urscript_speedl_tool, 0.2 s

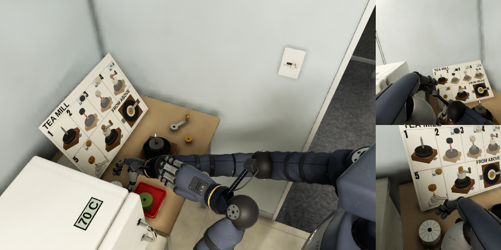R -230 1035 607, -54 79 -29, -47 0 88, 69, tips 15 5 124, 24 89 125, 6 88 125, -10 40 66, -21 40 59. L -6 776 489, -21 74 64, 86 45 -24, 96, tips 15 12 123, 21 -106 124, 4 -106 125, -13 -107 122, -28 -104 102. Camera 1109, 0 77 64, 100 0 0

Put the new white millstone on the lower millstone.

speedl(in_tool([0.006, 0.032, 0.060, 0.00, 0.00, 0.00]), a=5) # right
rq_move(59) # right
set_thumb([0.000, -0.014, 0.000]) # right
set_index([0.000, 0.009, 0.000]) # right
set_middle([0.000, 0.014, 0.000]) # right
set_ring([0.000, 0.000, 0.000]) # right
set_little([0.000, 0.000, 0.000]) # right
speedl(in_tool([0.000, 0.000, 0.000, 0.00, 0.00, 0.00]), a=5) # left
rq_move(0) # left
set_thumb([0.000, 0.000, 0.000]) # left
set_index([0.000, 0.000, 0.000]) # left
set_middle([0.000, 0.000, 0.000]) # left
set_ring([0.000, 0.000, 0.000]) # left
set_little([0.000, 0.000, 0.000]) # left
